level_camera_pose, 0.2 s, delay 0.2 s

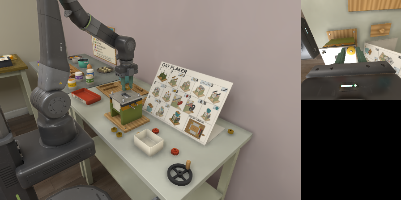R -114 413 921, 0 100 0, 76 0 65, 34. Base. Camera 1431, 1 47 88, 100 -2 0
R471603480500600500576500565034 B500500500

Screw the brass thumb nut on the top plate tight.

R472603480500600500519500598021
